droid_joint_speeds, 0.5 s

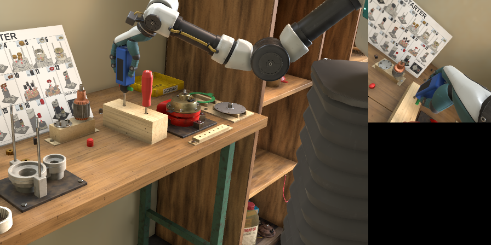R joints 37 1 73 -16 -76 29, 630 -284 174, 4 2 -100, 87 -49 2, 36, tips 18 21 124, 21 72 125, 4 72 125, -13 68 121, -28 69 109. Torso joints 452. Base. Camera 351 975 557, 7 -92 -38, -99 -11 7

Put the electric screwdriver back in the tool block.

[-0.03, 0.00, -0.06, -0.01, 0.09, 0.03, 0.78, 0.003, 0.000, 0.000, 0.000, 0.000, 0.000, 0.000, 0.000, 0.000, 0.000, -0.002, 0.000, 0.000, 0.000, 0.000, 0.000, 0.000, 0.000, 0.000]
